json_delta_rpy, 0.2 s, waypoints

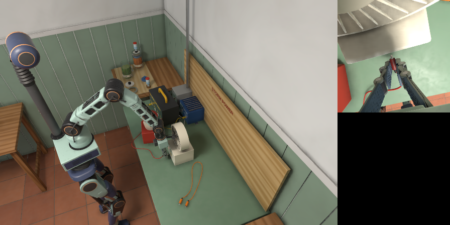R 466 -238 867, 8 -2 -100, -22 -98 0, 12. Base. Camera 40 -1100 2149, 35 64 -69, 85 -53 -5

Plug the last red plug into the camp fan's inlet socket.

{"arm": {"position": {"x": 8.0, "y": -3.9, "z": 0.0}, "grip": 0.00}, "base": {"forward": -0.1, "left": 0.0, "turn_left": 0.0}}
